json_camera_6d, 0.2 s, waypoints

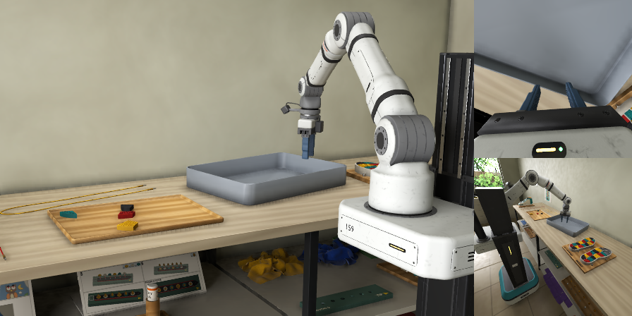R 239 -14 2023, -2 98 20, 39 -17 90, 51. Base. Camera 492, 1 -98 -19
{"arm": {"position": [0.239, -0.014, 2.023], "rotation": [-0.920, -0.092, 0.380, 0.391, -0.174, 0.904], "gripper": 0.051}, "base": [0.000, 0.000, 0.000]}

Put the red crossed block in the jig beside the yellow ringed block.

{"arm": {"position": [0.147, -0.003, 1.964], "rotation": [-0.993, -0.040, 0.110, 0.116, -0.194, 0.974], "gripper": 0.050}, "base": [0.000, 0.000, 0.000]}
